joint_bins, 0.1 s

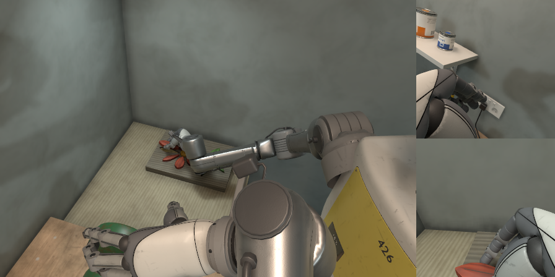R joints -11 43 -5 82 -14 -61 151, 436 -745 67, 60 -29 -74, -43 -90 0, 14, tips 15 28 134, 17 69 135, 7 49 67, -12 46 60. L joints 95 53 -49 129 -120 89 -40, 512 -24 629, 34 -72 -60, -91 -42 0, 104, tips 9 10 133, 25 -112 135, 6 -113 135, -11 -113 131. Torso joints 886. Camera 475 233 1039, -15 -71 -69, -99 13 9

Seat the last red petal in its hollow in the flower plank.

128 127 129 128 133 128 127 1 128 128 128 128 128 128 128 128 128 128 128 128 128 128 128 128 128 128 128 255 128 128 128 128 128 128 128 128 128 128 128 128 128
